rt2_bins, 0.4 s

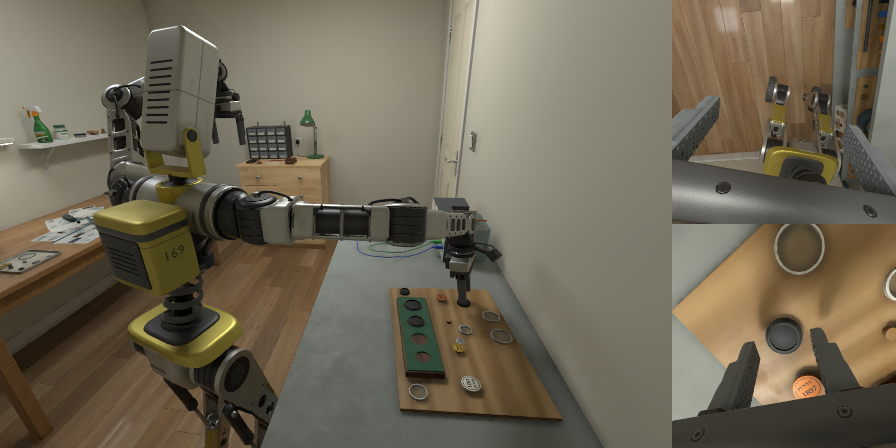R 411 -614 48, -1 -15 -99, -100 5 0, 47. L 368 166 453, 0 0 -100, 0 -100 0, 110. Base. Camera -421 -664 591, 81 45 -39, 47 -88 -4

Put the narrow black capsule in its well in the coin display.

0 128 128 124 127 128 128 146 128 128 128 128 128 128 0 128 128 128
